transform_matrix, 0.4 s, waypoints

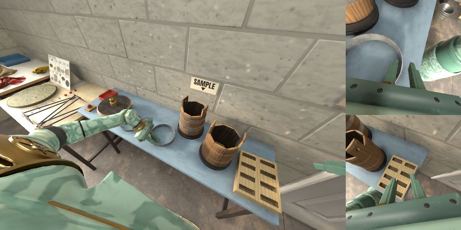R 461 -315 273, 43 33 -84, 61 -79 0, 32. L 388 290 53, 9 -66 -75, -99 -13 0, 25. Base. Head 28 46. Camera 117 38 638, 62 33 -72, 47 -88 0
right matrix: 0.664 0.612 0.429 0.461 0.514 -0.791 0.333 -0.315 0.543 -0.001 -0.840 0.273; gripper: 0.032
left matrix: 0.099 -0.991 0.090 0.388 -0.742 -0.134 -0.657 0.290 0.663 -0.001 -0.749 0.053; gripper: 0.025
base: 0.000 0.000 0.000
head: 0.490 0.796

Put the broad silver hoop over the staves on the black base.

left matrix: 0.099 -0.991 0.092 0.388 -0.743 -0.135 -0.656 0.290 0.662 -0.004 -0.749 0.027
head: 0.488 0.797
